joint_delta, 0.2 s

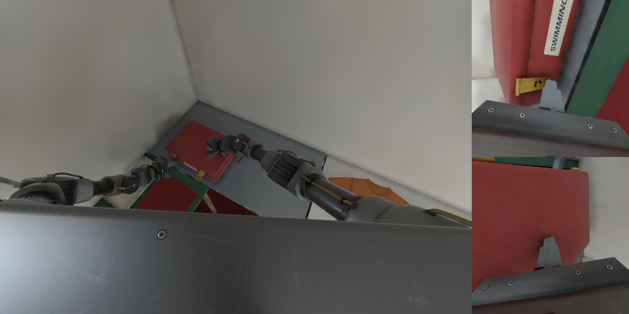R joints 42 -13 -60 34 -25 -14 -66, 572 179 121, 33 64 -69, 31 62 72, 0. L joints 30 49 -93 67 20 3 -22, 509 383 50, 70 -36 -62, -55 28 -79, 0. Torso joints 944. Base. Head 3 61. Camera 110 2 862, 49 3 -87, 5 -100 0

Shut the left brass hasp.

R508482498453501519493501 L503510498518491491499501 B500500500
